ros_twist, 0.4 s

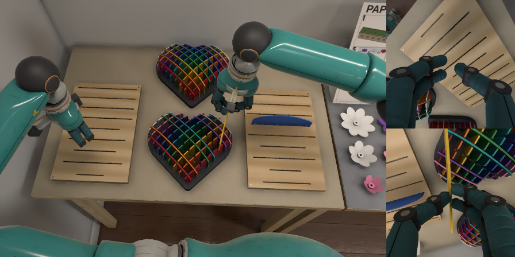R 466 122 167, 0 7 -100, 13 99 7, 0, tips 0 -8 144, 12 7 146, -12 7 146. L 358 481 141, 1 0 -100, 64 77 1, 10, tips 0 14 146, 12 -13 146, -12 -13 147. Base. Camera 58 170 819, 46 5 -89, 12 -99 1

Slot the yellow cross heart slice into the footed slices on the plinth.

right_twist: {linear: {x: -0.116, y: 0.204, z: 0.001}, angular: {x: 0.03, y: 0.00, z: 1.77}}
right_gripper: {position: 0.000}
right_thumb: {thumb_x: 0.000, thumb_y: 0.000, thumb_z: 0.000}
right_index: {index_x: 0.000, index_y: 0.000, index_z: 0.000}
right_middle: {middle_x: 0.000, middle_y: 0.000, middle_z: 0.000}
left_twist: {linear: {x: 0.000, y: 0.000, z: 0.000}, angular: {x: 0.00, y: 0.00, z: 0.00}}
left_gripper: {position: 0.010}
left_thumb: {thumb_x: 0.000, thumb_y: 0.000, thumb_z: 0.000}
left_index: {index_x: 0.000, index_y: 0.000, index_z: 0.000}
left_middle: {middle_x: 0.000, middle_y: 0.000, middle_z: 0.000}
cmd_vel: {linear: {x: 0.000, y: 0.000}, angular: {z: 0.000}}
